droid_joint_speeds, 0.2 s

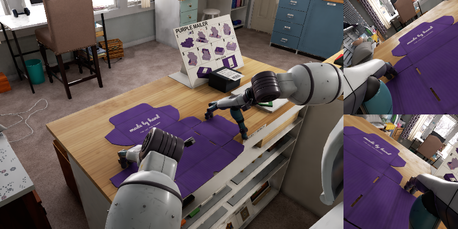R joints 45 59 -53 125 25 -71 61, 579 -238 8, 1 0 -100, 100 0 1, 119, tips 22 -31 141, 30 147 142, 5 146 144. L joints 35 43 -40 125 18 -82 52, 583 166 8, 2 0 -100, -100 0 -2, 119, tips 21 31 141, 30 -147 142, 6 -147 144. Torso joints 532. Base. Camera 99 492 652, 61 -56 -57, -68 -74 0

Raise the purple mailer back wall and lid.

[0.09, 0.07, 0.09, 0.15, 0.17, -0.15, -0.03, 0.00, 0.000, 0.000, 0.000, 0.000, 0.000, 0.000, 0.000, 0.000, 0.000, 0.13, 0.03, 0.03, 0.15, 0.14, -0.22, 0.02, 0.00, 0.000, 0.000, 0.000, 0.000, 0.000, 0.000, 0.000, 0.000, 0.000, 0.002, 0.000, 0.000, 0.00]
